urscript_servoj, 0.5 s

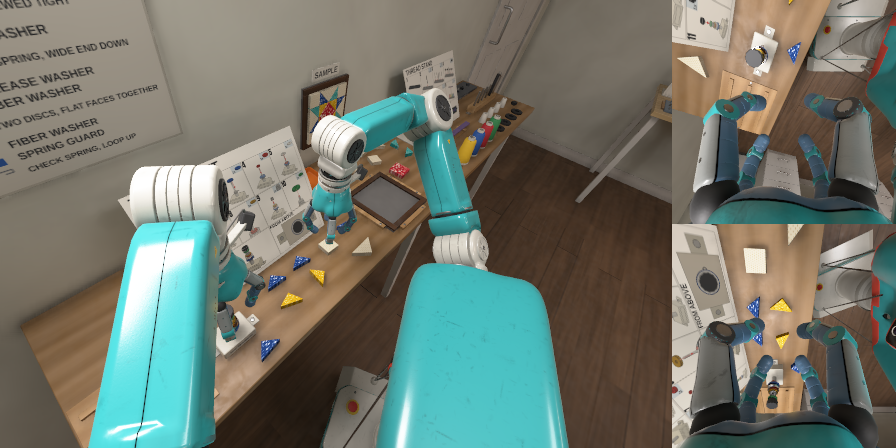R joints 147 69 -94 109 135 -94 -44, 377 -176 193, 0 0 -100, -39 92 0, 50, tips 0 -36 123, 27 0 124, 0 27 124, -27 0 124. L joints 149 47 -95 76 -44 102 -74, 447 92 256, -1 0 -100, -70 -71 0, 57, tips 0 37 123, 34 0 123, 0 -34 123, -34 0 123. Torso joints 173. Camera 265 248 676, 15 -67 -73, -94 -33 10
servoj([2.5739, 1.2005, -1.6325, 1.9080, 2.3515, -1.6444, -0.7656]) # right
rq_move(154) # right
set_thumb([0.000, -0.036, 0.123]) # right
set_index([0.027, 0.000, 0.124]) # right
set_middle([0.000, 0.027, 0.124]) # right
set_ring([-0.027, 0.000, 0.124]) # right
servoj([2.5987, 0.8141, -1.6526, 1.3190, -0.7635, 1.7861, -1.2962]) # left
rq_move(139) # left
set_thumb([0.000, 0.037, 0.123]) # left
set_index([0.034, 0.000, 0.123]) # left
set_middle([0.000, -0.034, 0.123]) # left
set_ring([-0.034, 0.000, 0.123]) # left
set_torso([0.173])

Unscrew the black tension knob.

servoj([2.5727, 1.1996, -1.6336, 1.9084, 2.3512, -1.6430, -0.7642]) # right
rq_move(199) # right
set_thumb([0.000, -0.020, 0.121]) # right
set_index([0.014, 0.000, 0.120]) # right
set_middle([0.000, 0.014, 0.120]) # right
set_ring([-0.014, 0.000, 0.120]) # right
servoj([2.4859, 0.7554, -1.5835, 1.3027, -0.8559, 1.7509, -1.6231]) # left
rq_move(186) # left
set_thumb([0.000, 0.032, 0.124]) # left
set_index([0.032, 0.000, 0.123]) # left
set_middle([0.000, -0.032, 0.123]) # left
set_ring([-0.032, 0.000, 0.123]) # left
